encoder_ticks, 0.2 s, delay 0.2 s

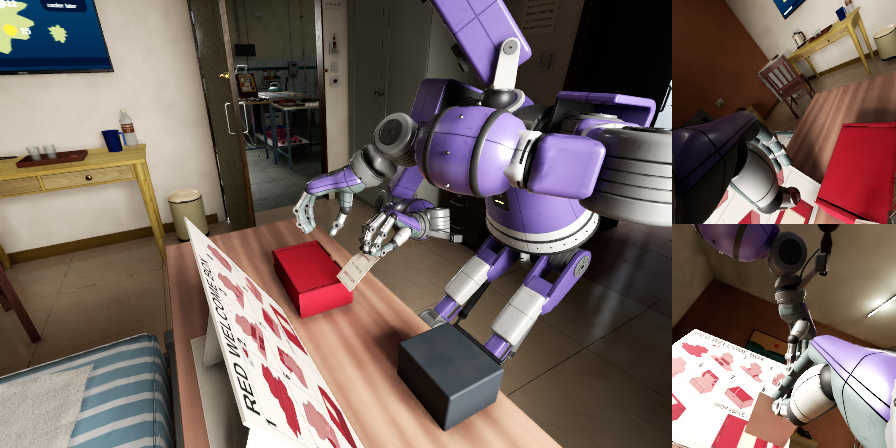R joints 49 23 -72 128 -69 -69 83, 444 43 906, 85 26 -45, 48 -6 87, 0, tips 15 39 124, 21 50 125, 4 51 126, -12 51 121. L joints 129 43 -93 115 64 -50 41, 547 22 976, 18 -11 -98, -73 65 -21, 28, tips 15 -25 124, 21 -68 125, 4 -68 125, -12 -69 122. Torso joints 350. Base. Camera 762 561 1254, -37 -82 -43, -91 42 -2
2604,2314,1223,3506,1268,1262,2997,0,15,39,124,21,50,125,4,51,126,-12,51,121,3517,2542,993,3352,2780,1480,2514,28,15,-25,124,21,-68,125,4,-68,125,-12,-69,122,350,0,0,2048

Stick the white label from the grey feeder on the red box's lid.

2612,2504,1309,3526,1305,1331,3162,0,16,47,121,21,44,122,4,48,125,-12,51,122,3491,2425,972,3155,3023,1516,2163,28,15,-25,124,21,-68,126,4,-69,125,-12,-69,122,351,0,0,2048
